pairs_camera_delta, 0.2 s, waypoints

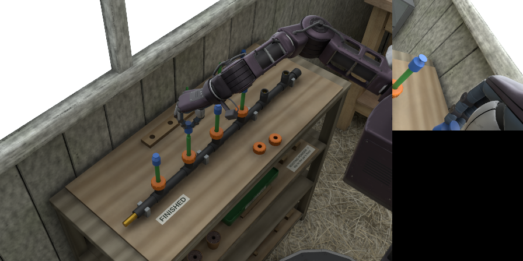R -21 -18 1173, -11 59 80, -99 -9 -7, 7, tips 13 27 104, 20 45 105, 5 48 107, -9 36 47, -18 35 43. Base. Camera 1960, 1 -67 -74

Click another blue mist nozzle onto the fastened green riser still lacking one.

position x=+0 y=+8 z=+11 rotation rx=+0.7 ry=-0.3 rz=+0.3 grip=-7 thumb thumb_x=+1 thumb_y=+10 thumb_z=-3 index index_x=-1 index_y=-5 index_z=-2 middle middle_x=+0 middle_y=-9 middle_z=-4 ring ring_x=+0 ring_y=+0 ring_z=+0 little little_x=+0 little_y=+0 little_z=+0 | base forward=+0 left=+0 turn_left=+0.0
